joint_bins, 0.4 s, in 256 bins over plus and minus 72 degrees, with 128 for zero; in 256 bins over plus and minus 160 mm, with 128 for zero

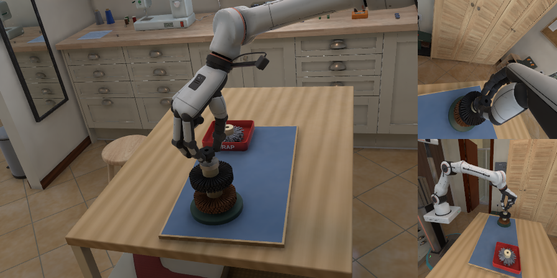R joints 12 32 72 16 67 -85, 761 -33 1056, 0 -1 -100, 76 65 -1, 30, tips 22 41 177, 34 91 178, 9 93 177, -14 61 80, -31 59 72. Torso joints 503. Camera 558 783 1558, 20 -85 -49, -98 -15 -14

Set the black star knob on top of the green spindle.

128 129 129 129 126 127 28 128 128 128 128 128 128 128 128 128 128 128 128 128 128 128 128
